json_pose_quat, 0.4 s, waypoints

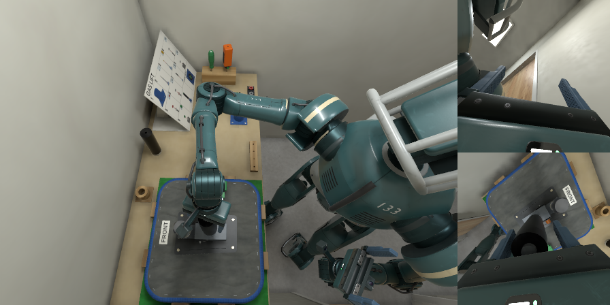R 469 -180 319, 17 13 -98, 56 -83 -1, 76. L 226 156 421, -6 11 99, 95 31 2, 110. Base. Camera 495 -66 964, -29 -35 -89, -81 59 3
{"right": {"position": [0.469, -0.180, 0.319], "rotation": [0.036, -0.951, -0.289, -0.102], "gripper": 0.076}, "left": {"position": [0.226, 0.156, 0.421], "rotation": [0.809, -0.025, -0.055, -0.585], "gripper": 0.110}, "base": [0.000, 0.000, 0.000]}

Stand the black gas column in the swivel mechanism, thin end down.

{"right": {"position": [0.456, -0.189, 0.323]}}
